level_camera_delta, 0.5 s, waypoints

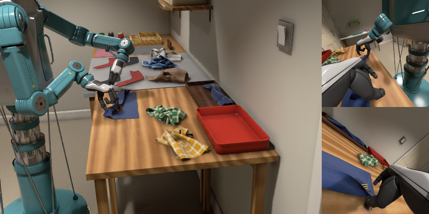R -235 565 1446, 26 96 -12, 87 -29 -40, 23, tips 15 21 124, 15 74 126, 6 43 74. L -278 540 1688, -47 88 -6, -12 0 99, 20, tips 15 -22 125, 15 -72 125, 6 -43 74. Base. Camera 603, -1 37 93, 100 3 0

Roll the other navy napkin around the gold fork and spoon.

R500496501503496508489t500506500i500491500m500500499 L500500500t500500500i499501500m500500500 B500500500
